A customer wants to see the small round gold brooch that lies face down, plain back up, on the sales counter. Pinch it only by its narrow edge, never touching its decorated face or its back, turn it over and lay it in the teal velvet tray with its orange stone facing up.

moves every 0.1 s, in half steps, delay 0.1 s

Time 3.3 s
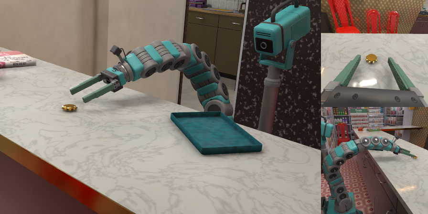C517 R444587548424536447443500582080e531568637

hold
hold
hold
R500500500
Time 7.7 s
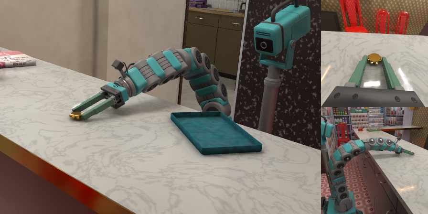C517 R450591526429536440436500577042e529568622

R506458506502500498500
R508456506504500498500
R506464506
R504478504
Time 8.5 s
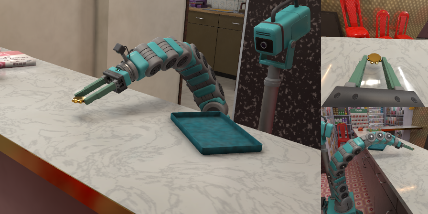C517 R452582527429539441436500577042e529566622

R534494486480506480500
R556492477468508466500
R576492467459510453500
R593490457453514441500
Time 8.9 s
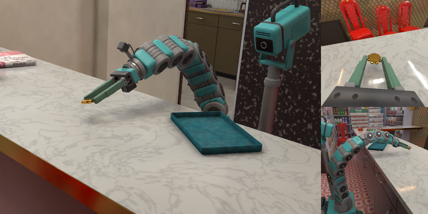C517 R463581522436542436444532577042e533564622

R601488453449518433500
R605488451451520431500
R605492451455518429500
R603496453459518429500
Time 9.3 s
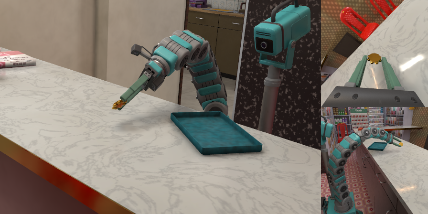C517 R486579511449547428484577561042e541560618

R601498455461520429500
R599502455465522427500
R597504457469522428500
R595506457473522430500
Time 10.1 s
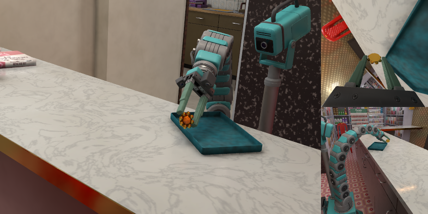C517 R528581492475554419581557513042e556558607

R587510459485522434500
R583510463489520436500
R576510467491520442500
R556508475495516456500
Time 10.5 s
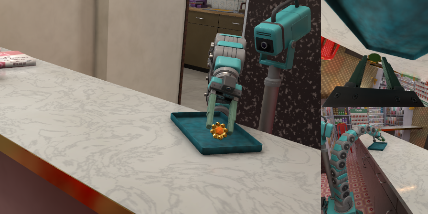C517 R547583484487555418599514494042e563558601

R536506483498508470500
R516504492498504484500
hold
hold
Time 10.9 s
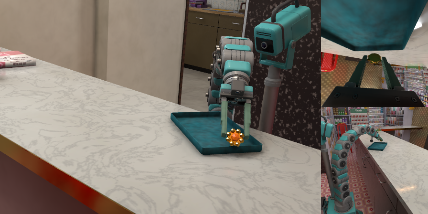C517 R552584481491556418599500489042e564559598

R498498502500498500500
hold
hold
R496498516
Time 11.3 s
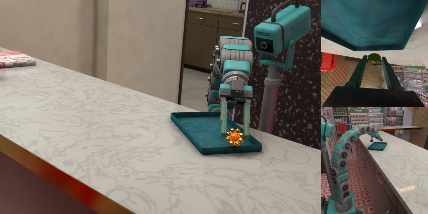C517 R552584481492556418600500490042e563559598

R490498534500502500500
R483498554500506500500
R481498566500506500500e499496562
R479494574500506500500e497496568
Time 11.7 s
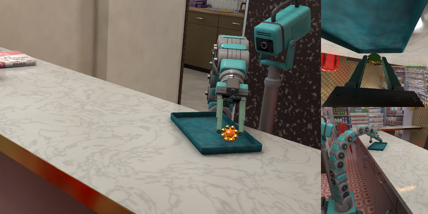C517 R549584491489555417599500487042e563558609

R479500570502506500500e501498562
R483498556502506500500e503498548
R487500538
R494512518
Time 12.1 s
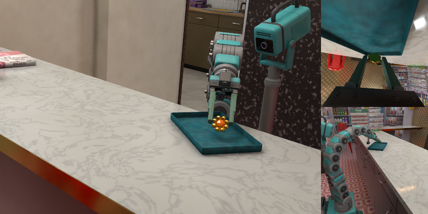C517 R545584503486555418599500484042e563557620

R498520506
R498520502
R498516502
R500512506
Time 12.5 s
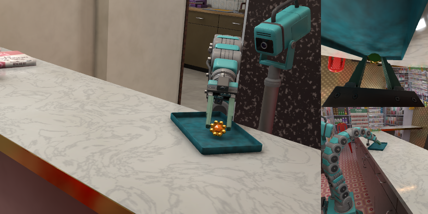C517 R545589504486556418599500484042e563558621

R502510510
R502512510
R500514510
R500514510
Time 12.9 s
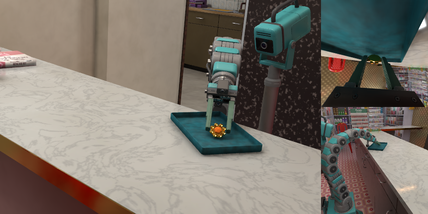C517 R545591506486555418599500484042e564559624

R500512508
R500506506
hold
hold
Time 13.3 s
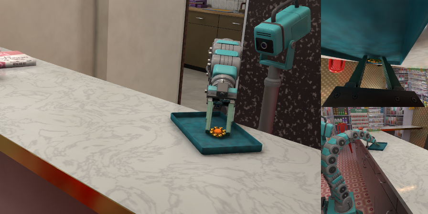C517 R546593507486556418599500484042e564560625

hold
R498498500500500500515
hold
hold
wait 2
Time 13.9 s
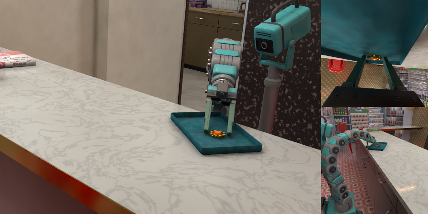C517 R546593507486556418599500484057e564560625

hold
R500490506
R500474510
R504456524500500500523
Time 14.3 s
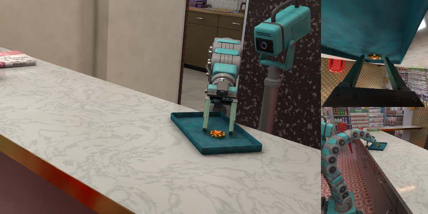C517 R546590508486556418599500484057e564559625

R505442540
R507436554
R509436564
R509446562
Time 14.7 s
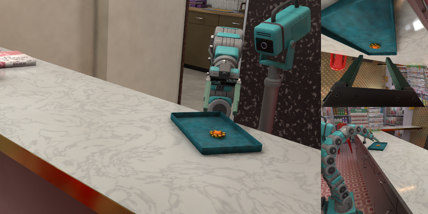C517 R548577519486556418599500484075e565556634

R507460546
R504476528
hold
hold
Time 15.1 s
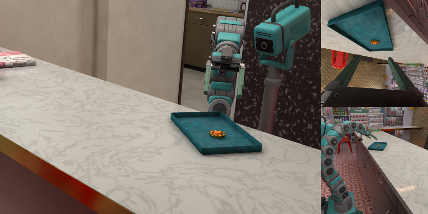C517 R549571526486556418599500484080e566555639

hold
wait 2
R496500500
hold
hold
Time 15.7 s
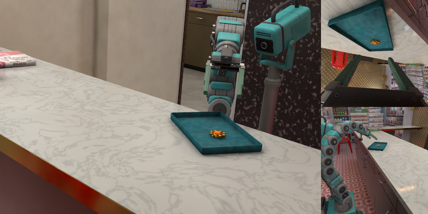C517 R549572526486556418599500484080e566555639

hold
hold
hold
hold
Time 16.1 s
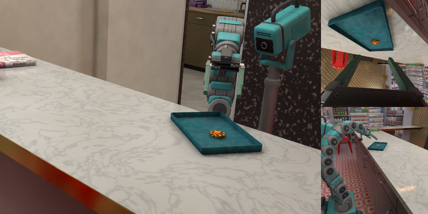C517 R549571526486556418599500484080e566555639

hold
hold
hold
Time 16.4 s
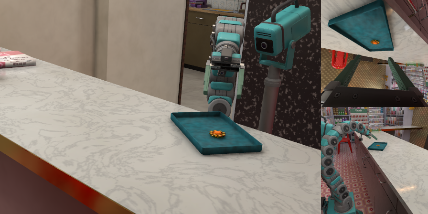C517 R549572526486556418599500484080e566555639

hold
hold
hold
hold
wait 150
done
